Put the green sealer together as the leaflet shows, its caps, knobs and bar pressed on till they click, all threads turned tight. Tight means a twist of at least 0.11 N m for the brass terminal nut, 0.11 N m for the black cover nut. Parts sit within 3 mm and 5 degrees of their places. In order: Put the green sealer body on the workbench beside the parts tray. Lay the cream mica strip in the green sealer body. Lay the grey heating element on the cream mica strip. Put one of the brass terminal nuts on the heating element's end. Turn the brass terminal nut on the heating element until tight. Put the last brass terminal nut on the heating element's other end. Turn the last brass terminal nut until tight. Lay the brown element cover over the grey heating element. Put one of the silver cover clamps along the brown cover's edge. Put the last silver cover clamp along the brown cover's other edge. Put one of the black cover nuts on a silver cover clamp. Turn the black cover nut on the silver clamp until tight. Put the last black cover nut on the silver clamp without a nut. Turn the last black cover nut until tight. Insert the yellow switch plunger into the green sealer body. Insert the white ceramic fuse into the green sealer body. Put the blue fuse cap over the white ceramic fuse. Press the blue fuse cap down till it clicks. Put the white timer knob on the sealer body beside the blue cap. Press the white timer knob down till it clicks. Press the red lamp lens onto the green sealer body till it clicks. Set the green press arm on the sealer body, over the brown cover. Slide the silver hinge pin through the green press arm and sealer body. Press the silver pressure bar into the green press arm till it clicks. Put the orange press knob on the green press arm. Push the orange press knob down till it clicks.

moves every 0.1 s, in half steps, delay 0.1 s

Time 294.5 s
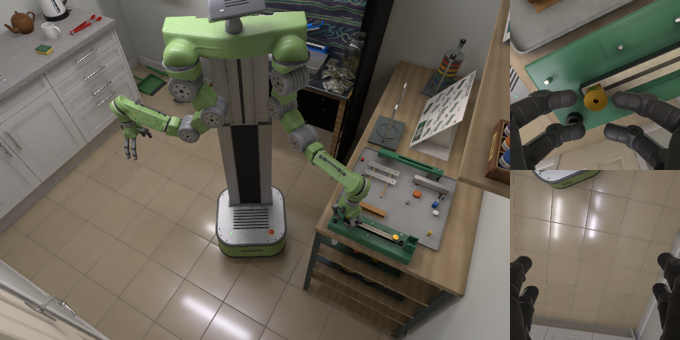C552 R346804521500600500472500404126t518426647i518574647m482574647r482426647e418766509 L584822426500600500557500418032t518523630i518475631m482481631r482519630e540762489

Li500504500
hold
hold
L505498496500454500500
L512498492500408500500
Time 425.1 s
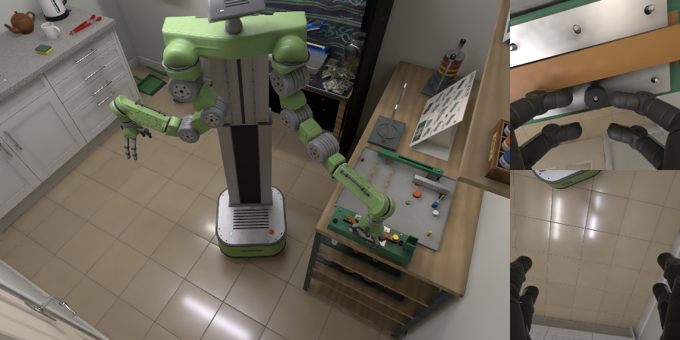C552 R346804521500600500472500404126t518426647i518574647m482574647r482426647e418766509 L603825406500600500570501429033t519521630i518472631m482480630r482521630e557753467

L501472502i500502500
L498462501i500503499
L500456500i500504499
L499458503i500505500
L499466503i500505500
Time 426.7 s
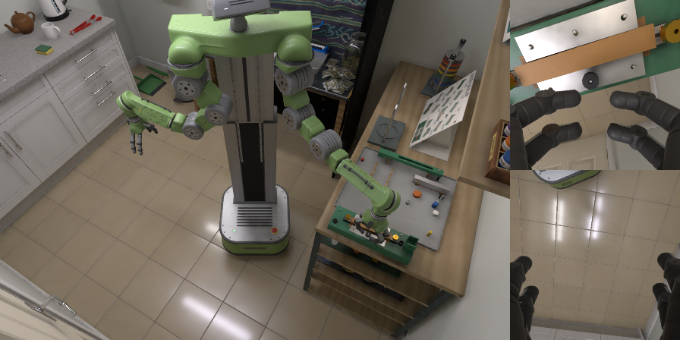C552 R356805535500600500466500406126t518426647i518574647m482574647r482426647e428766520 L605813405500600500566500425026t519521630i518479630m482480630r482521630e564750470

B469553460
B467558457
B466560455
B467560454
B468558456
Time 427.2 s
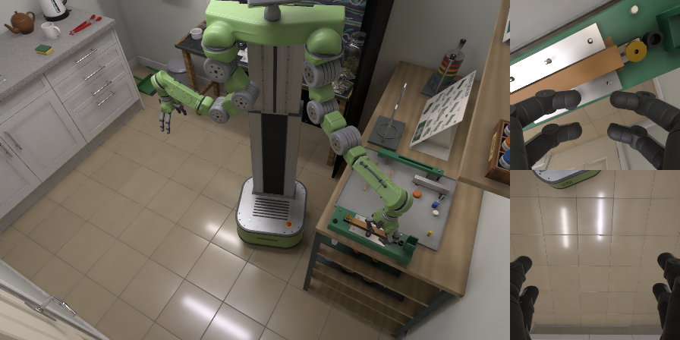C552 R393804573500600500451500413126t518426647i518574647m482574647r482426647e457766544 L616814403500600500552500415026t519521630i518479630m482480630r482521630e583749473

B469554459
B472549463
B476542467
B481534474
B486524482
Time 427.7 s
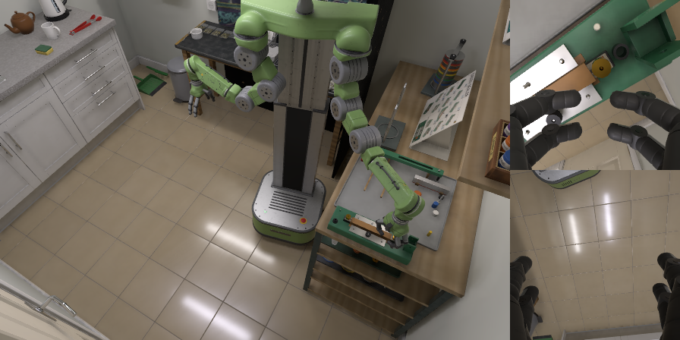C552 R422804595499600500441499419126t518426647i518574647m482574647r482426647e483766559 L623814400499600500542500409026t519521630i518479630m482480630r482521630e599749473

B492513490
hold
hold
hold
hold
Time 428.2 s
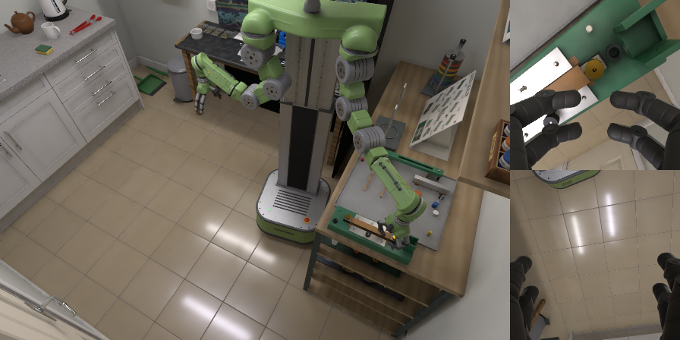C552 R423805597500600500440500420126t518426647i518574647m482574647r482426647e486766561 L622814399500600500540500409026t519521630i518479630m482480630r482521630e601749473

hold
hold
hold
hold
hold
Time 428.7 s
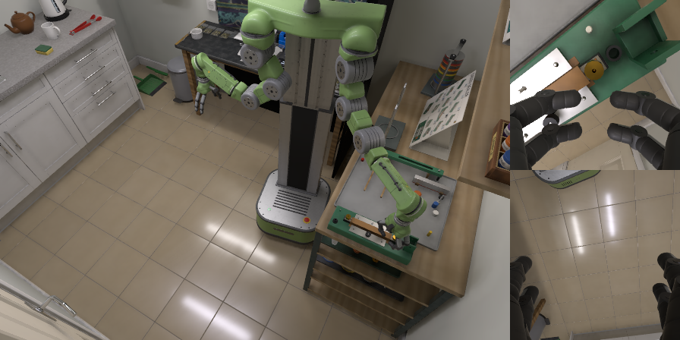C552 R424804597500600500440500420126t518426647i518574647m482574647r482426647e487766561 L623814399500600500541500409026t519521630i518479630m482480630r482521630e602749473

hold
L502492504
L508488507t500501500
L519484517500496500500t500498500i500504499m500504499r500496499
L534486528500492500500t500499500i500502500m500502500r500498500
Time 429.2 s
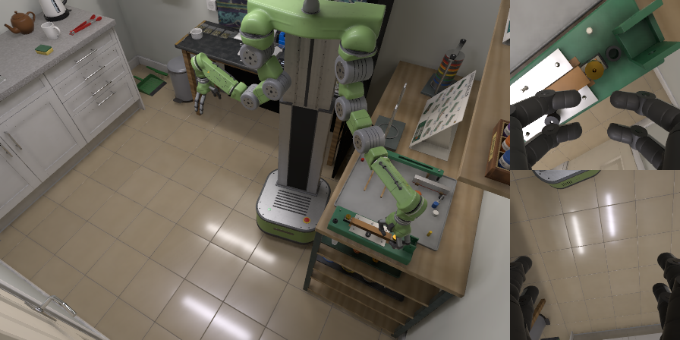C552 R423804597500600500440500420126t518426647i518574647m482574647r482426647e487766561 L624812401500600500541500409025t519521630i518480630m482480630r482520630e602749474

L556490542500490500500t500497499i500505498m500505498r500495498
L573494556500488500500t500492496i500512494m500512494r500488494
L588502568500484500500t500499500i500500501m500501500r500500501
L598508575500482500500t500495499i500507498m500507498r500493498
L602514577500482500500t500502503i500496504m500496504r500504504
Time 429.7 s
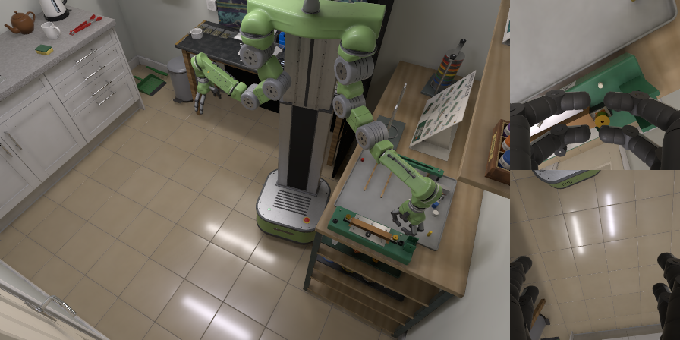C552 R423804597500600500440500420126t518426647i518574647m482574647r482426647e487766561 L644812415500600500552500415013t519516629i518487629m482487628r482513629e609752484

L604516578502482499500t500499500i500503500m500502500r500497500
L603520579502480499500t500500501i500497502m500496502r500503502
L604520578501480497500t500499501i500498501m500498501r500502501
L602520577499482498500
L601518576499482498500m500499501
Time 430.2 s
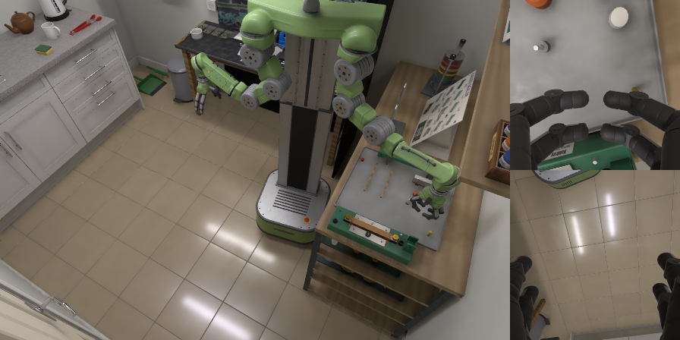C552 R423804597500600500440500420126t518426647i518574647m482574647r482426647e487766561 L671817435499600500566500425013t519515631i518486630m482486630r482514630e618754492

L596518574502482499500
L590516567501484497500
L574514557499486498500
L557512544499490498500
L535508527501494497500
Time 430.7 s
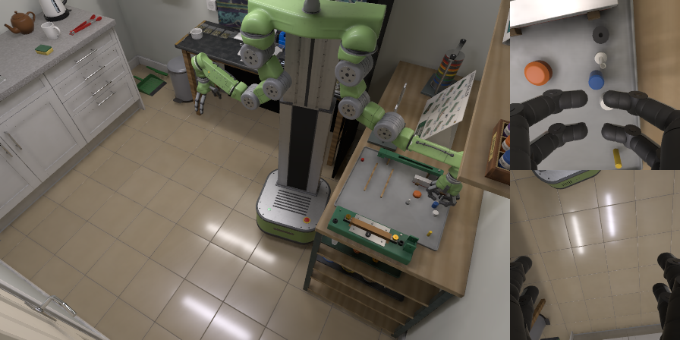C552 R424804597500600500440500420126t518426647i518574647m482574647r482426647e487766561 L692821451499600499575500434013t519515631i518485630m482485630r482515630e629754496

L517506516502496499500
L506502508
hold
L500496500499500498500
L497498499
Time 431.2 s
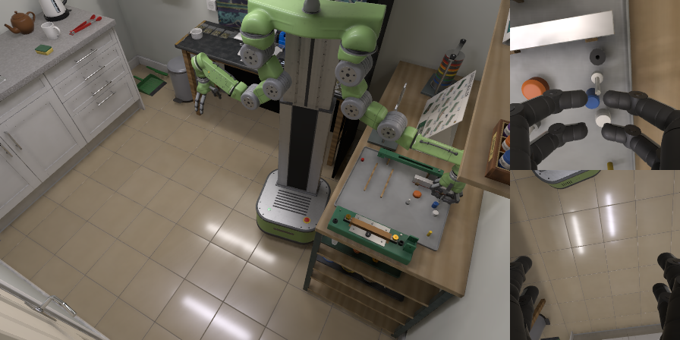C552 R424804597500600500440500420126t518426647i518574647m482574647r482426647e487766561 L695822453500600500577500436013t519515631i518485630m482485630r482515630e631753496

hold
L498498501
hold
L498502501
L500508500
L500514500
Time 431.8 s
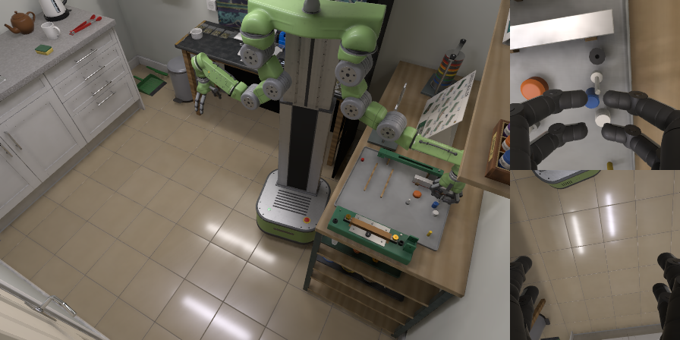C552 R424804597500600500440500420126t518426647i518574647m482574647r482426647e487766561 L695823453500600500577500436013t519515631i518485630m482485630r482515630e631754496

L500520500
L498522501
L498520501
L500514500
L500508500
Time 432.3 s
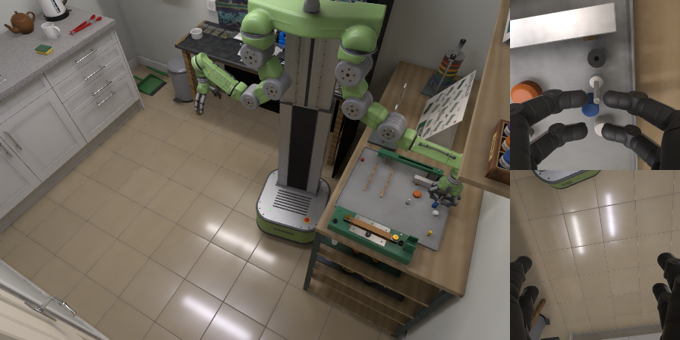C552 R424804597500600500440500420126t518426647i518574647m482574647r482426647e487766561 L695828453500600500577500436013t519515631i518485630m482485630r482515630e631755495

hold
hold
Lt500497500i500502500m500503500r500498500
Lt500495500i500505500m500505500r500495500
Lt500495500
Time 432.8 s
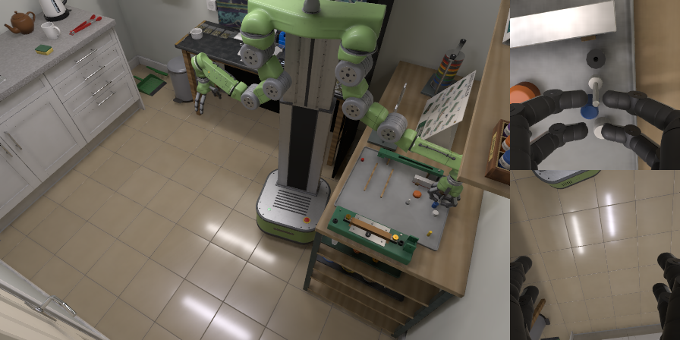C552 R424804597500600500440500420126t518426647i518574647m482574647r482426647e487766561 L695829453500600500577500436009t519512631i518487630m482487631r482513630e631755495

Lt500496500i500505500m500505500r500495500
Lt500496500i500505500m500505500r500495500
Lt500501499i500499500m500505500r500495500
Lt500502499i500499500m500504500r500495500
Lt500498498i500504497m500502498r500498498
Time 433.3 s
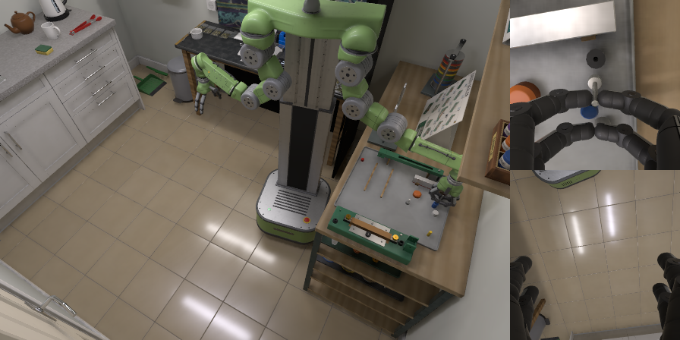C552 R424804597500600500440500420126t518426647i518574647m482574647r482426647e487766561 L695829453500600500577500436005t519510631i518489631m482493631r482507631e631755495

Li500505498
hold
hold
Lm500502499
L498496501
L498490501
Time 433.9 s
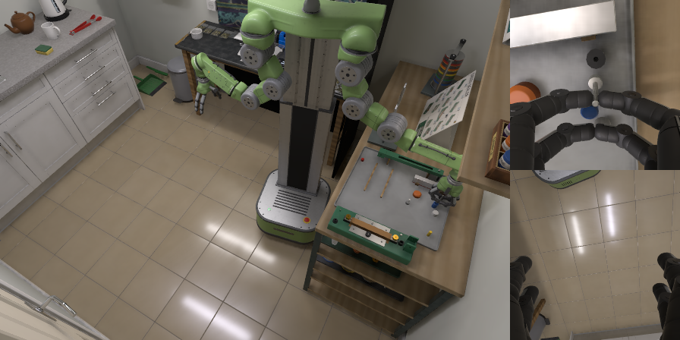C552 R424804597500600500440500420126t518426647i518574647m482574647r482426647e487766561 L695829453500600500577500436002t519509630i518491630m482494630r482507629e631755495

L498482501
L498472501
L498464501
L492458497
L483458493
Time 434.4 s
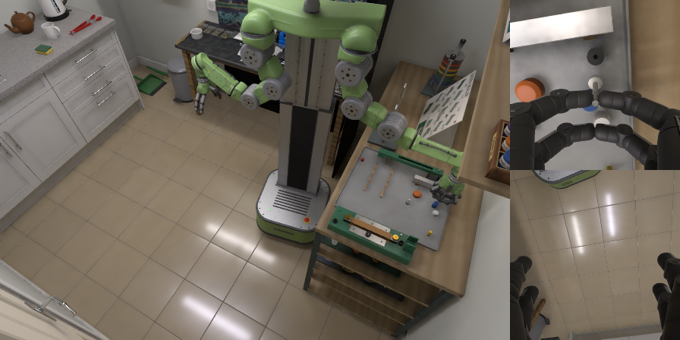C552 R424804597500600500440500420126t518426647i518574647m482574647r482426647e487766561 L695823453500600500577500436002t519509630i518491630m482494630r482507629e630753496

L467466483
L449480473
L433498463
L423512455
L420522454
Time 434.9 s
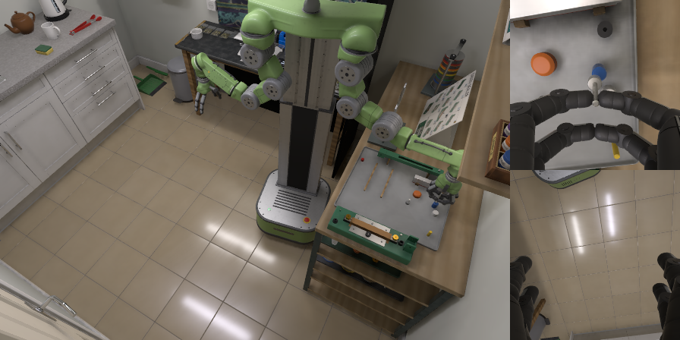C552 R424804597500600500440500420126t518426647i518574647m482574647r482426647e487766561 L681818445500600500577500436002t519509630i518491631m482494630r482507629e622754495

L427528460500502500500
L445528469
L461524479
L479518488
L492512497
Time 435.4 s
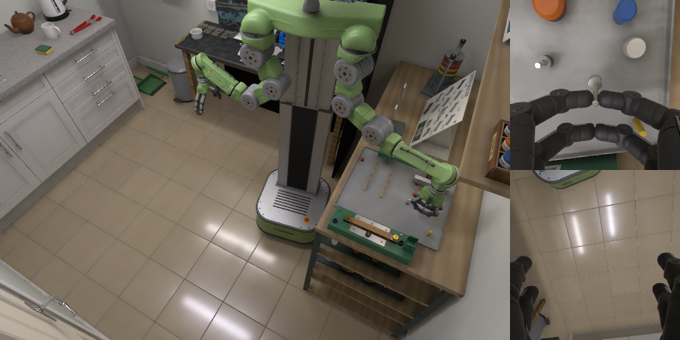C552 R423804597500600500440500420126t518426647i518574647m482574647r482426647e487766561 L668825437501600500576500435002t519509630i518491631m482494630r482507629e616758493

L498504501
hold
hold
hold
L500502500
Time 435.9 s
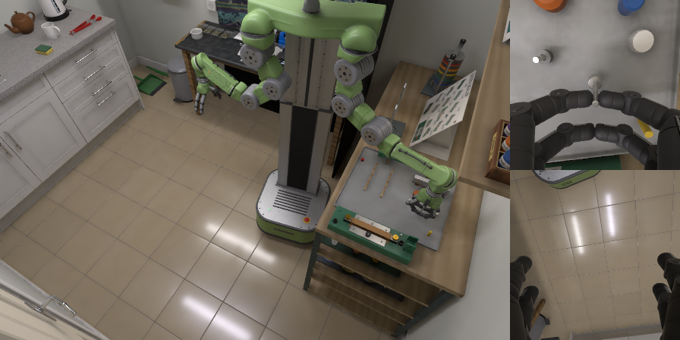C552 R424804597500600500440500420126t518426647i518574647m482574647r482426647e487766561 L668826437500600500576500435002t519509630i518491631m482494630r482507629e616758493

L500506500
L498512501
L499514503
L499510503
L500504500
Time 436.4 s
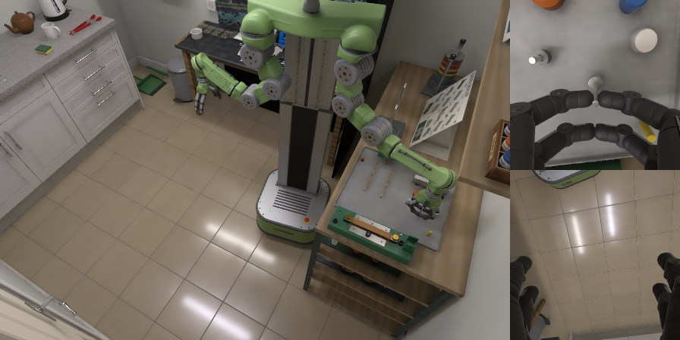C552 R424804597500600500440500420126t518426647i518574647m482574647r482426647e487766561 L668829437500600500576500435002t519509630i518491631m482494630r482507629e616759493

L498502501
hold
L499500503
hold
hold
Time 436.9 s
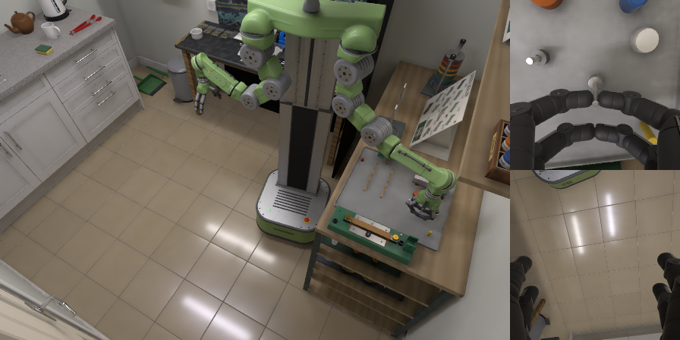C552 R423804597500600500440500420126t518426647i518574647m482574647r482426647e487766561 L668829437501600500576499435002t519509630i518491630m482494630r482507629e616759493

hold
hold
L498500501
hold
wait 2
Lt500499500i500502500m500501500r500499500
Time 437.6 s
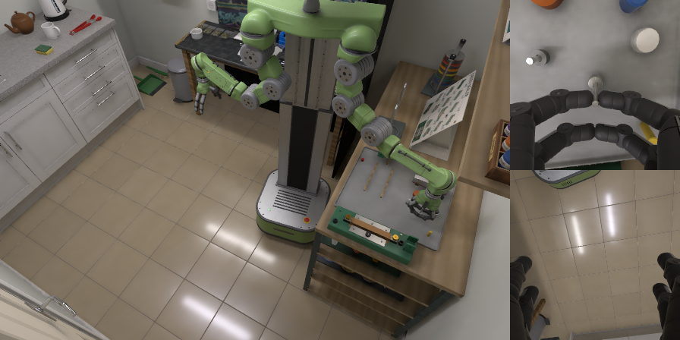C552 R423804597500600500440500420126t518426647i518574647m482574647r482426647e487766561 L668829437500600500576500435005t519511631i518490631m482493630r482508630e616759493

Lt500500501i500501500m500501500r500499500
Lt500501500i500499500m500499500r500501500
Lt500502500i500498500m500498500r500502500
Lt500503500i500497500m500497500r500503500
L500500500t500503500i500497500m500497500r500503500
Lm500496500r500504500
Lm500496500
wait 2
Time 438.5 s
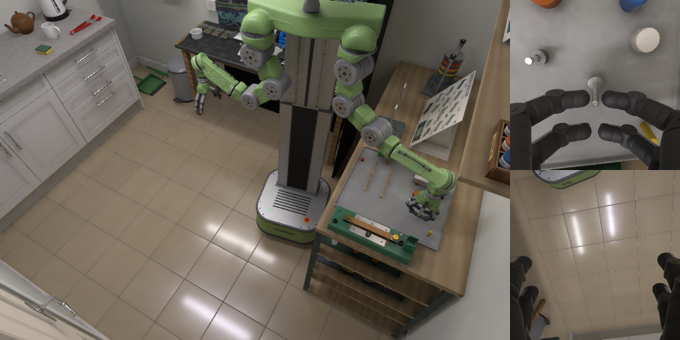C552 R424804597500600500440500420126t518426647i518574647m482574647r482426647e487766561 L668829436500600500576500435010t519513631i518487631m482488630r482512630e616759493

Lr500501501
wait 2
L499492503e502486499
L499484503t500501500i500499500m500499501r500501500
L504474505
L511470510t500502500i500497500m500497500r500503500
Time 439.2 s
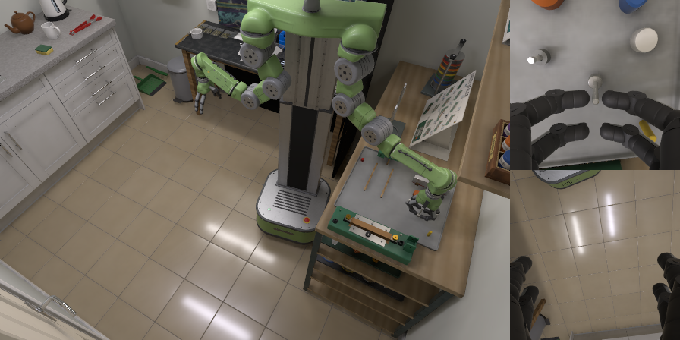C552 R424804597500600500440500420126t518426647i518574647m482574647r482426647e487766561 L668827437500600500576500435011t519514631i518487631m482487631r482513631e616756493

L525468519t500503500i500497500m500497500r500503500
L541474529t500502500
L560488542501500502500t500505500i500494500m500494500r500505500
L576500552t500502500i500498500m500498500r500502500
L584514559t500505500i500494500m500494500r500506500
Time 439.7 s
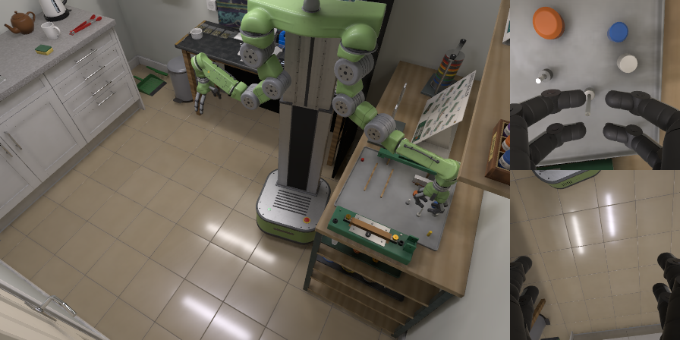C552 R423804597500600500440500420126t518426647i518574647m482574647r482426647e487766561 L678822444500600500576500435021t519518631i518482631m482482631r482518631e622754495

L585518561t500504500
L573520554499498498500
L561520544
L542522531
L526520521
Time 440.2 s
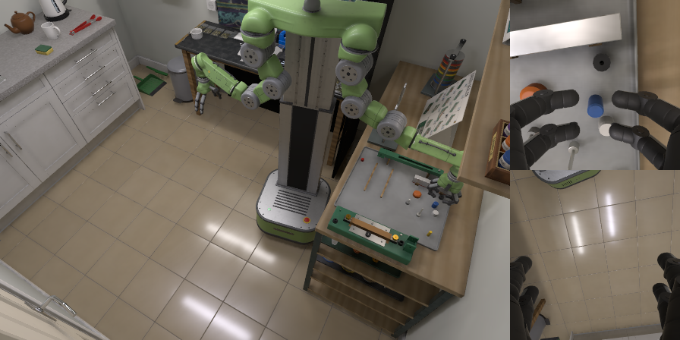C552 R424804597500600500440500420126t518426647i518574647m482574647r482426647e487766561 L697827457499600500577500436030t519523631i518477631m482477631r482523631e633753497

L509516509
L504510503
hold
L498500501
hold
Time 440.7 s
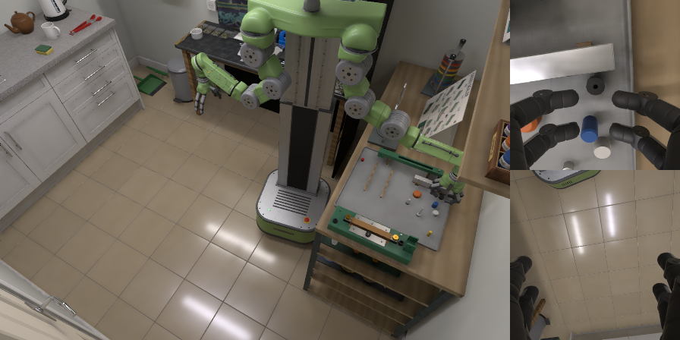C552 R424804597500600500440500420126t518426647i518574647m482574647r482426647e487766561 L700830459500600500577500436030t519523631i518477631m482477631r482523631e634754497

hold
hold
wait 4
L498502501
L498506501
L498514501
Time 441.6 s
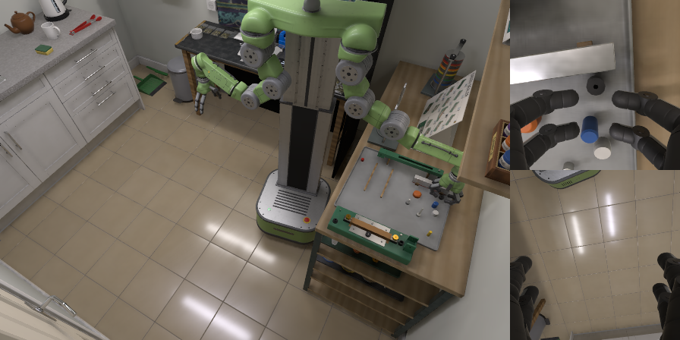C552 R424804597500600500440500420126t518426647i518574647m482574647r482426647e487766561 L699831459500600500577500436030t519523631i518477631m482477631r482523631e634754497

L501520502
L501522502
L500518500
L498514501
L498508501
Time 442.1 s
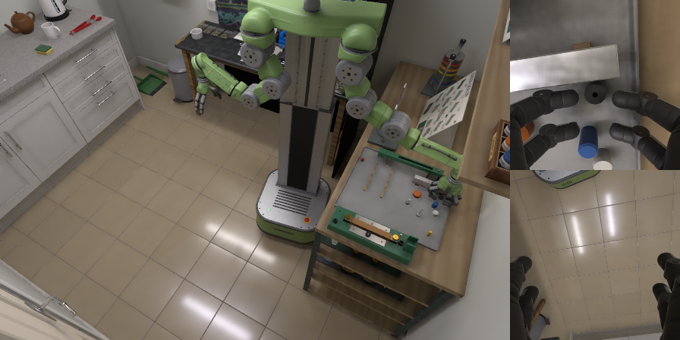C552 R424804597500600500440500420126t518426647i518574647m482574647r482426647e487766561 L700837459500600500577500436030t519523631i518477631m482477631r482523631e635755497

hold
hold
Lt500495500i500503500m500503500r500497500
Lt500493500i500505500m500505500r500495500
Li500505500m500505500r500495500
Li500505500m500505500r500495500
